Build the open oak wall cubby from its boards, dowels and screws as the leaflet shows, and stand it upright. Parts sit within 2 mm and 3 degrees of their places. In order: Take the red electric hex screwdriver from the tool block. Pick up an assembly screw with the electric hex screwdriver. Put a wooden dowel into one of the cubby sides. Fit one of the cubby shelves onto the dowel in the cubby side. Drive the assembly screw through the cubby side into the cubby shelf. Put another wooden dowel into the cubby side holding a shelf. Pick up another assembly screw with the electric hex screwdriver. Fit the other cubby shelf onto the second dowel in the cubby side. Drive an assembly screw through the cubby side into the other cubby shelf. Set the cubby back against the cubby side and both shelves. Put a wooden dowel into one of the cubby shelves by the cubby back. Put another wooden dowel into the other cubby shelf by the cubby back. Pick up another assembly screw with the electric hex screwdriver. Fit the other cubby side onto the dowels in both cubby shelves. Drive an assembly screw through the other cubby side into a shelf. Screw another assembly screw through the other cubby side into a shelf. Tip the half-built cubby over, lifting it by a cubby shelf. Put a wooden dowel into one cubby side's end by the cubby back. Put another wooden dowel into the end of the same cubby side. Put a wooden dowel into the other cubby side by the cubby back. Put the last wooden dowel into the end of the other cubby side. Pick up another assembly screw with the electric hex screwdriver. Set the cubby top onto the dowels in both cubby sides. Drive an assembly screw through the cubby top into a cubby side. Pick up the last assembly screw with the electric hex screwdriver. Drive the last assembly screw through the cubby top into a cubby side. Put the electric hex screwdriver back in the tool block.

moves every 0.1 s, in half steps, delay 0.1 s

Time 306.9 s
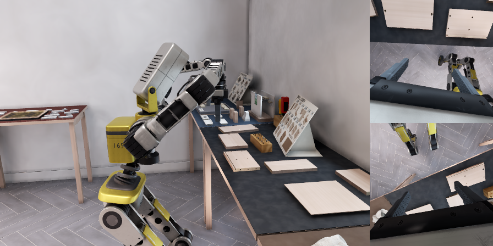C515 R528590594500600500507500600110e508548526 L524594694500600500493500400110e453552702

hold
R500496500 L500496500
R500486500e500486500 L500486500e500486500
R500474500e500472500 L500474500e500472500
R500464500e500462500 L500464500e500462500
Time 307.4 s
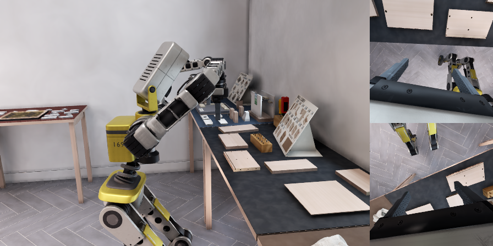C515 R528588594500600500507500600110e508547526 L524592694500600500493500400110e453551702

R500454500e499458502 L500454500e501458498
R500450500e499458502 L500450500e501456498
R500454500e499458502 L500454500e501458498
R500458500e500460500 L500458500e500460500
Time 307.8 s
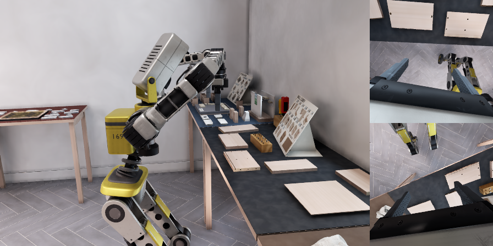C515 R528578594500600500507500600110e507538526 L524582694500600500493500400110e454542702

R500460500e500460500 L500460500e500460500
R500460500e500460500 L500460500e500460500
R500464500e500460500 L500464500e499462502
R500462500e500460500 L500460500e500460500
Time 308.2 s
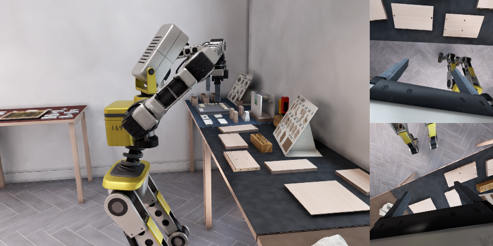C515 R528568594500600500507500600110e507529526 L524572694500600500493500400110e454533701

R500460500e500460500 L500460500e500460500
R500460500e500460500 L500460500e500460500
R500462500e501462498 L500464500e500462500
R500462500e500462500 L500462500e500462500
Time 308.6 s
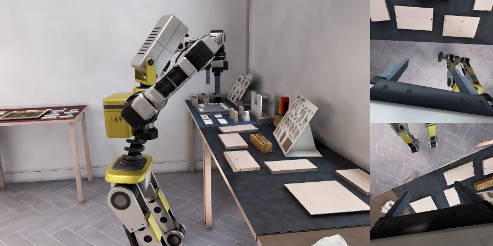C515 R528560594500600500507500600110e507520526 L524564694500600500493500400110e454524701

R500462500e500462500 L500462500e500462500
R500470500e503464497 L500470500e500464503
R500484500e503472497 L500484500e499474504
Re501488498
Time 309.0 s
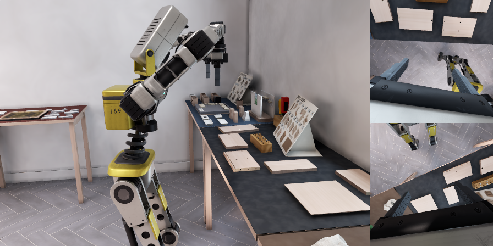C515 R528552594500600500507500600110e508511526 L524556694500600500493500400110e453516702

hold
R500498500 L500498500
hold
hold
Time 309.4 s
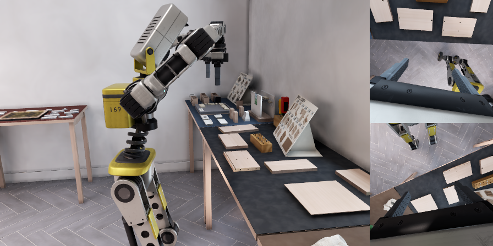C515 R528552594500600500507500600110e508510526 L524556694500600500493500400110e453514702

B498500502
B491500509
B479500520
B467499531
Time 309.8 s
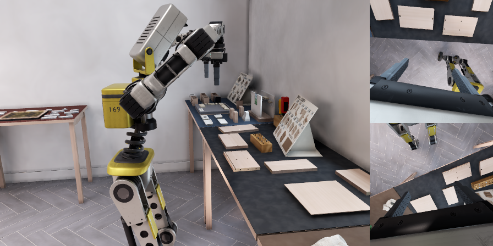C515 R526552595499600500505500600110e507510527 L520556695500600500495500400110e451514702

L492498503 B456498541
R496498502 B448498550
B442497556
B438497559
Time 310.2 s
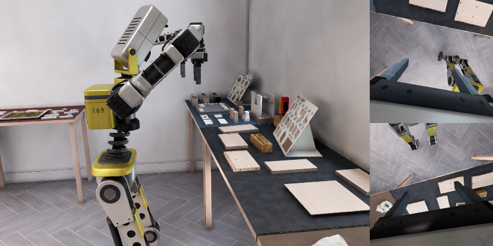C515 R503552607500600500492500600110e496510535 L484556705500600500508500400110e418514703

B437496560
L498498499 B438496559
B442497556
B449498550
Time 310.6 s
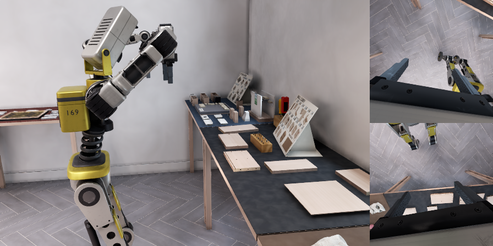C515 R470552617500600500474500596110e476510545 L433556710500600500526500404110e370515696

L503500500 B457498542
B467499532
B478499521
B491500509
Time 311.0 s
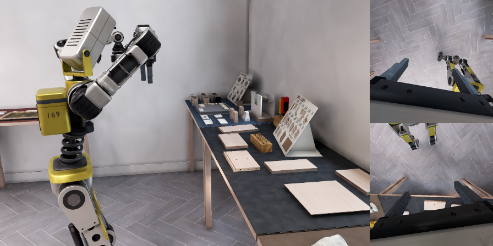C515 R449552620500600500462500593110e462510550 L400556708501600500538500407110e336515685

R506502500 L507502501 B501500504
B509500506
B515500512
B520501518
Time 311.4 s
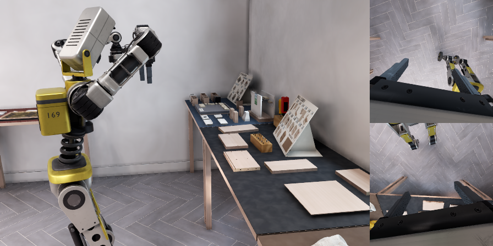C515 R450552622500600500460500592110e462510552 L400556709500600500540500408110e333514684

B526501524
B532501529
L502500501 B537501534
L500500500 B542501538
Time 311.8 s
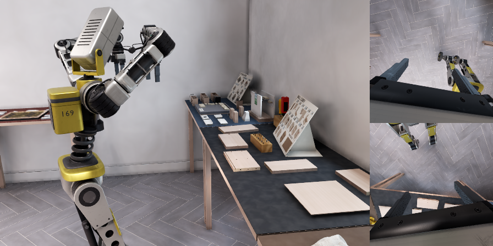C515 R457552633500600500453500588110e474510563 L400556716500600500547500412110e336514685

B548502543
R500500503 B552502547
B556503551
B560503554
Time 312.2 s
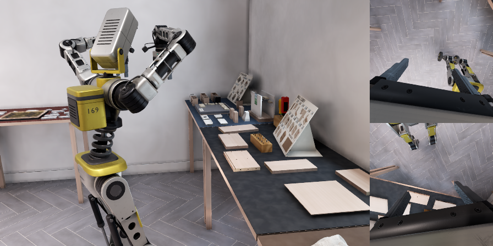C515 R468552654500600500442500581110e493510585 L401556728500600500558500419110e340514688

L499500502 B563503557
B566503559
B568504561
B570504562
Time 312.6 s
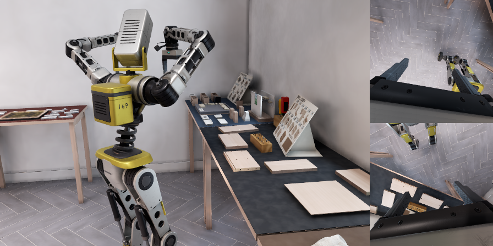C515 R478552682500600500428500569110e515510619 L398556743500600500572500431110e346514693

B571504563
B571505564
B571505565
R497500500 B571504564
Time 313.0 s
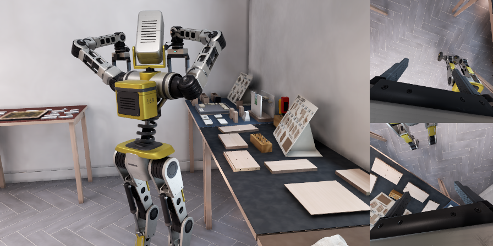C515 R483552716500600500416500554110e532510660 L393556760500600500584500446110e352514700

B570504562
B568504561
B565504559
B562503557
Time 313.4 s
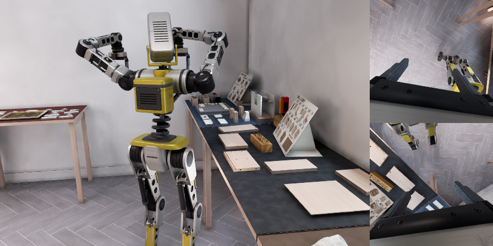C515 R482552749500600500407500537110e540510704 L385556774500600500593500463110e356514708

B559503554
B556502550
B552502546
B548502542
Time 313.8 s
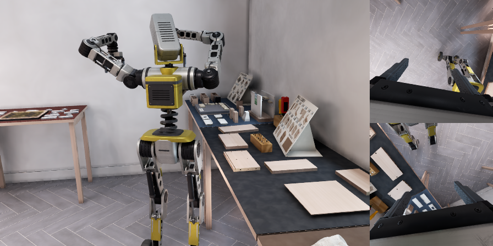C515 R475552776500600500402500521110e540510742 L376556785500600500598500479110e358514715

B543502538
B537501534
B531501529
B525500523
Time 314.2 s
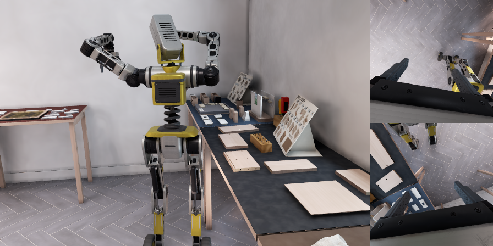C515 R468552794500600500400500510110e536510769 L368556792500600500600500490110e358514721

B520500517
R503500500 L502500501 B514500512
B507500507
hold
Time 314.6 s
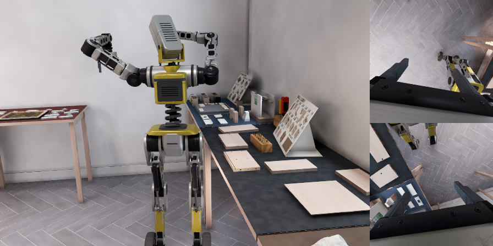C515 R465552802500600500400500505110e534510782 L365556795500600500600500495110e359514724

hold
hold
R500500500
hold
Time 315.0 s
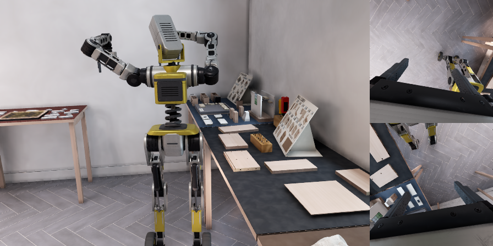C515 R465552801500600500400500505110e534510783 L365556795500600500600500495110e359514724

hold
hold
R503498505500502500500
R513496519500510503500
R527490539500522506500
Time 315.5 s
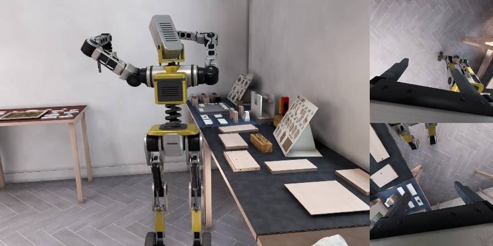C515 R466552802500600500400500506110e534510783 L365556795500600500600500495110e359514724

R545486558501536508500
R567484576501548511500
R589484590498558514500e563524504
R615488599495568515500e571530503
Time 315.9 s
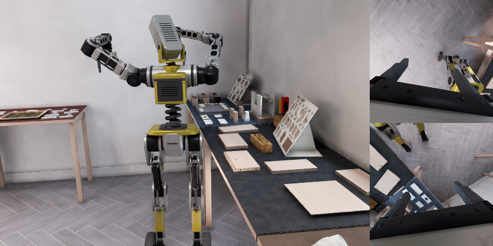C515 R477549816492600501407492536110e542512783 L365556795500600500600500495110e359514724

R644498603494578513500e579534497
R670508597494586513500
R696522585490592512500
R718538566485596511500
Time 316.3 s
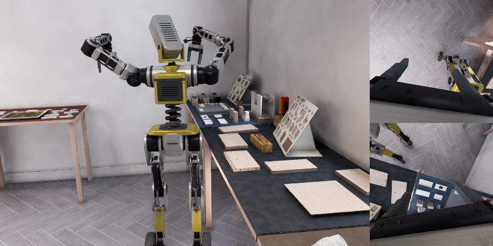C515 R511549838483598504447487584110e559519782 L365556795500600500600500495110e359514724

R737554543484600510500
R761558522488606505500
R787554494492610501500
R796554459494610495500
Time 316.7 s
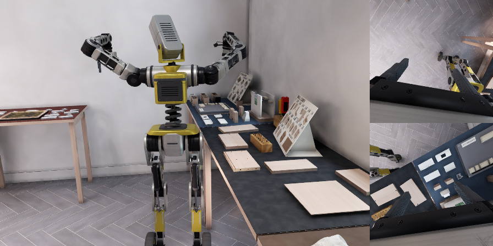C515 R567560846481598508524497597110e578529775 L365556795500600500600500495110e359514724

R783558419492606491500
R755562385489598491500
R717562362487588494500
R675560355485578493500
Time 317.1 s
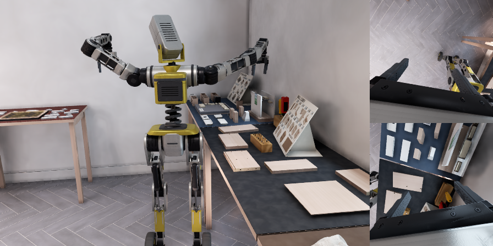C515 R626574825493599511585500552110e591538762 L365556795500600500600500495110e359514724

R634552362485566493500
R597540381487550494500
R566530409490536497500
R537518445493522499500
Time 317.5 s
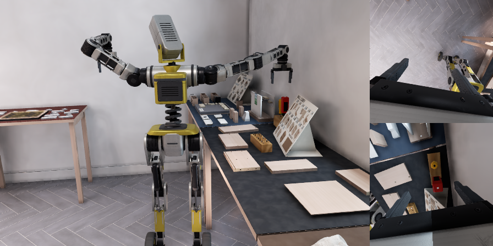C515 R653585797499600502600501508110e598544752 L365556795500600500600500495110e359514724

R515506479
R503500497
R499500502500500497500
hold
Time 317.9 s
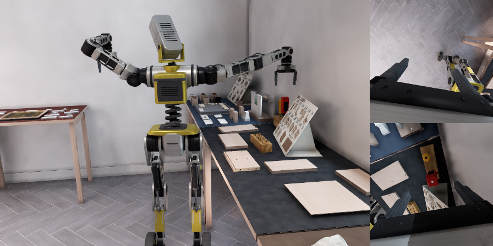C515 R656587792500600500600500501110e598545751 L365556795500600500600500495110e359514724

R502500501500500500500
R500510503
R499528502500500500460
R501550498
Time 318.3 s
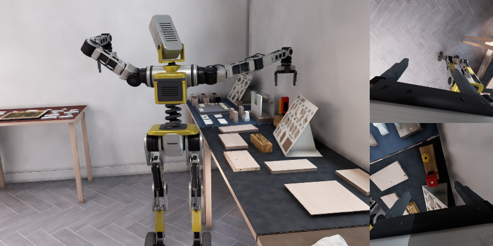C515 R656588792500600500600500501110e599546750 L365556795500600500600500495110e359514724

R501568498
R499564502
R499548502
R500526500
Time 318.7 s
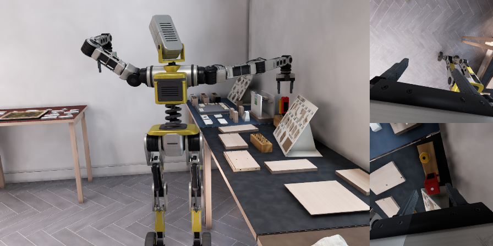C515 R656602792500600500600500501070e601551746 L365556795500600500600500495110e359514724

R500510500
hold
hold
R501512496
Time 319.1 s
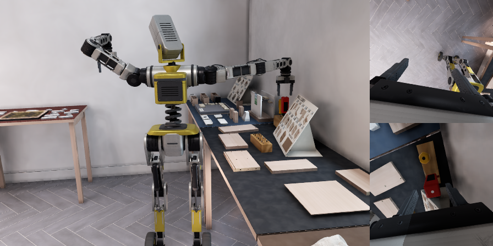C515 R656604792500600500600500501070e601552745 L365556795500600500600500495110e359514724

R501530493
R501548490500502500500
R502558489502504501500
R501558493
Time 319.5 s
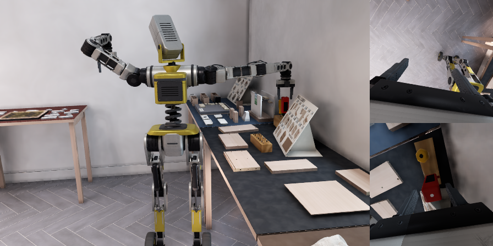C515 R656612790500600500600500500070e602554743 L365556795500600500600500495110e359514724

R500552497
R500542500
R500532500
R500518500
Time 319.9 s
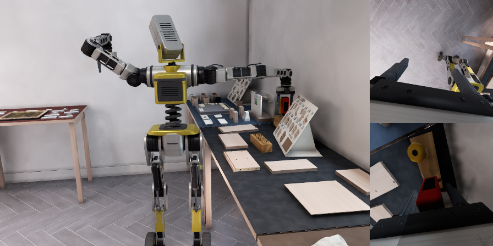C515 R656623789500600500600500499070e602558743 L365556795500600500600500495110e359514724

hold
R500500500
R500500500500500500460
R500500500500500500460
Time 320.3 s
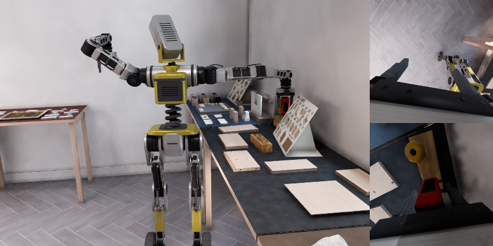C515 R656624789500600501600500499070e602558743 L365556795500600500600500495110e359514724

R500500500500500500460
R500500500500500500460
R500500500500500500490
R500500500500500500490
R500500500500500500490
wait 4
R499484502
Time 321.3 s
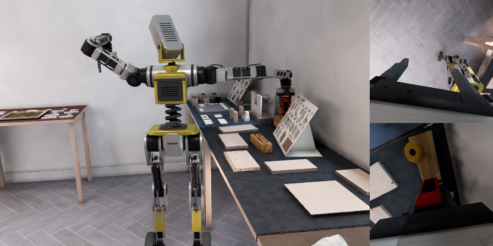C515 R656624789500600500600500499042e602559743 L365556795500600500600500495110e359514724

R499468502
R498452499
R498440499
R500432500
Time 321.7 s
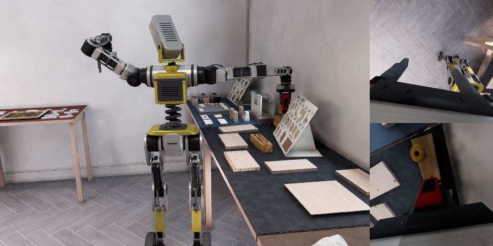C515 R656617789500600500600500499042e602557742 L365556795500600500600500495110e359514724

R499430502
R499424502
R500416500
R500416500
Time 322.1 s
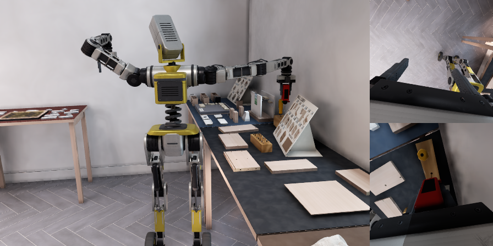C515 R656600790500600501600500499042e602553742 L365556795500600500600500495110e359514724

R499424502
R499440502
R500460500
R498480499
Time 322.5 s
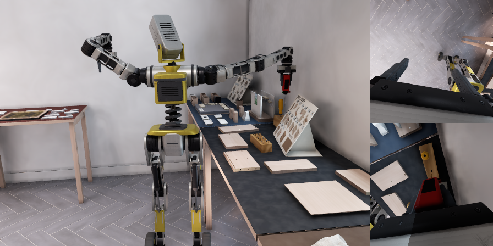C515 R656585790500600501600500499042e600547747 L365556795500600500600500495110e359514724

R500492500
hold
hold
R489500504500494500500
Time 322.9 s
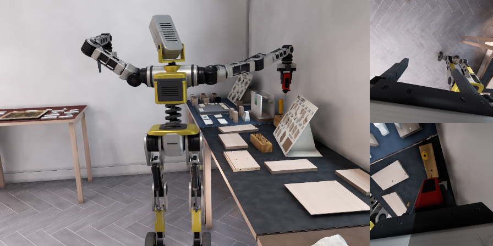C515 R656584790500600500600500499042e599545748 L365556795500600500600500495110e359514724

R475502508500486500500
R460504510500478500500
R446504514500472500500
R439504519500466500500
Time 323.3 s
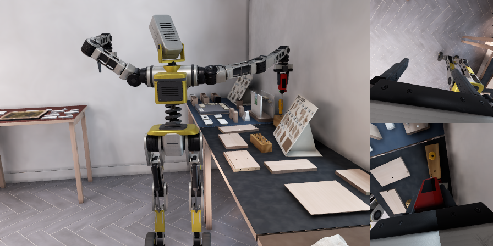C515 R650585791500600500599500512042e601548742 L365556795500600500600500495110e359514724

R435506520500464500500
R435508520499464502500
R436506519499464502500
R436506519502464501500
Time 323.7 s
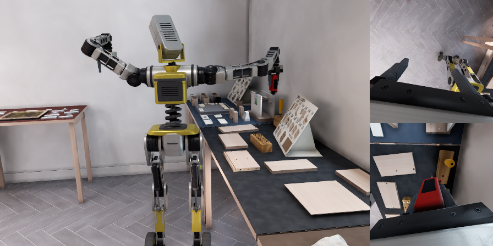C515 R636587796501600499592500538042e603552735 L365556795500600500600500495110e359514724

R436506519502464501500
R435506520499464502500
R435506520500464500500
R435508520500464500500
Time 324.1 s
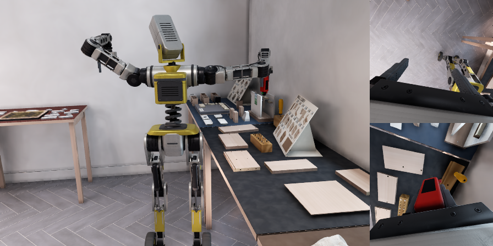C515 R622589800500600500578500563042e603554733 L365556795500600500600500495110e359514724

R436506519500464500500e498492506
R436506519500466500500e497486510
R436506519500466500500
R436506519499464502500
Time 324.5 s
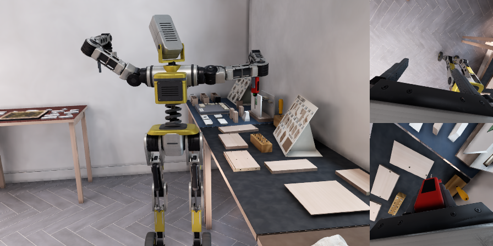C515 R607591805501600500558500581042e603552734 L365556795500600500600500495110e359514724

R436506519499464502500
R436506519500464500500
R435506520500464500500
R435506520500464500500
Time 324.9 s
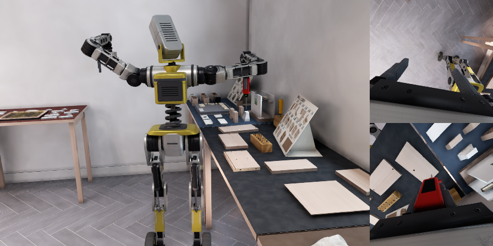C515 R593593809501600499533500594042e602551738 L365556795500600500600500495110e359514724

R436506519500464500500
R440506517499466502500
R443506517499470502500
R457504513500476500500
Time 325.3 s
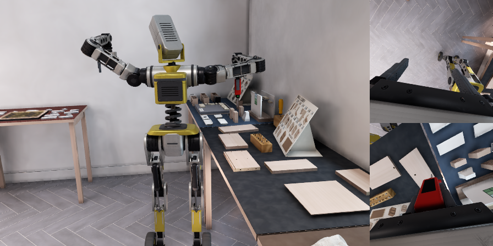C515 R579595813501600499507501600042e601548745 L365556795500600500600500495110e359514724

R469502508500484500500
R486498504500492500500
hold
hold
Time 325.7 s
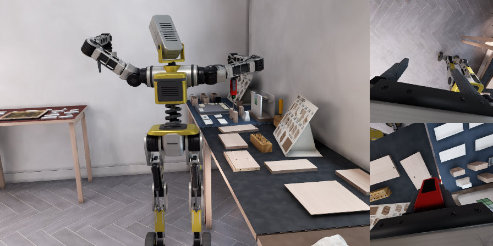C515 R574596815501600499496501600042e599547749 L365556795500600500600500495110e359514724

hold
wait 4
B498500497
B494500489
B489500477
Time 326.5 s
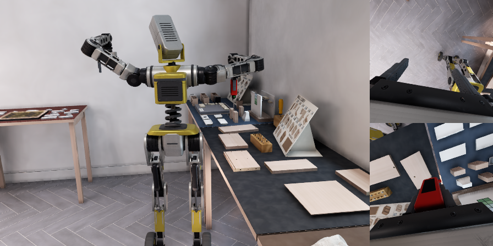C515 R574596814501600499497501600042e600547748 L365556795500600500600500495110e359514724

R501496496 L501498498 B483501465
B477501454
B472501444
R501498496 L501500498 B468502437
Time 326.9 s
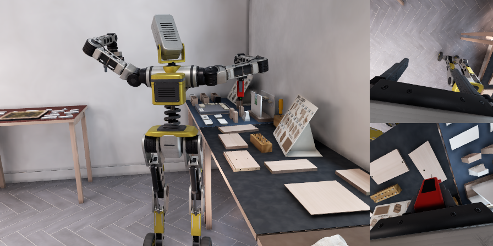C515 R585595793501600498509501600042e601547728 L375556799500600500599500483110e359514729

B466502431
B464502427
B463503425
B463503425
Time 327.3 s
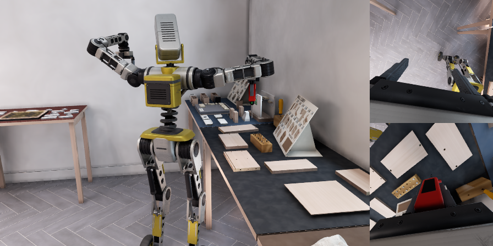C515 R596596751501600498531501595042e599547685 L393556803500600500592500462110e362514738

B464502427
B466502432
B469502438
B473502446
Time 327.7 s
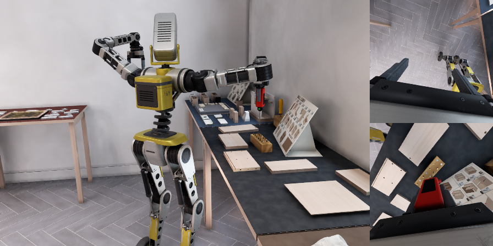C515 R598596707500600499551501586042e586547642 L411556803500600500582500443110e367514746

B478501455
R500498503 B483501465
R502498504 L499500502 B489500477
B495500489
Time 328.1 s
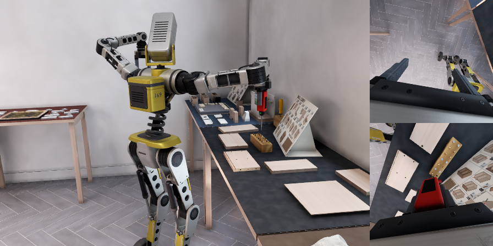C515 R595595682500600499561501579042e573547617 L422556801500600500574500432110e371514751

R499498504 L497502503
L499502502
hold
hold
